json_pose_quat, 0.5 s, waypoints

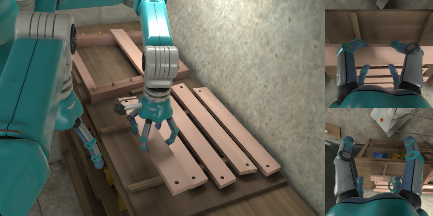R 290 12 1060, 0 0 -100, 0 100 0, 126, tips 0 -73 123, 72 0 123, 0 72 123, -72 0 123. L 386 272 911, -1 1 -100, -100 7 1, 70, tips 0 42 123, 42 0 123, 0 -42 123, -42 0 123. Base. Camera 543 -377 1508, -17 78 -60, 96 28 9
{"right": {"position": [0.290, 0.012, 1.060], "rotation": [0.001, 0.000, -1.000, 0.000], "gripper": 0.126, "thumb": [0.000, -0.073, 0.123], "index": [0.072, 0.000, 0.123], "middle": [0.000, 0.072, 0.123], "ring": [-0.072, 0.000, 0.123]}, "left": {"position": [0.386, 0.272, 0.911], "rotation": [0.000, -0.683, 0.731, 0.010], "gripper": 0.070, "thumb": [0.000, 0.042, 0.123], "index": [0.042, 0.000, 0.123], "middle": [0.000, -0.042, 0.123], "ring": [-0.042, 0.000, 0.123]}, "base": [0.000, 0.000, 0.000]}

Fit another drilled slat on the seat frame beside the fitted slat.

{"left": {"position": [0.331, 0.439, 0.912], "gripper": 0.055, "thumb": [0.000, 0.018, 0.116], "index": [0.009, 0.000, 0.112], "middle": [0.000, -0.009, 0.112], "ring": [-0.008, 0.000, 0.112]}}
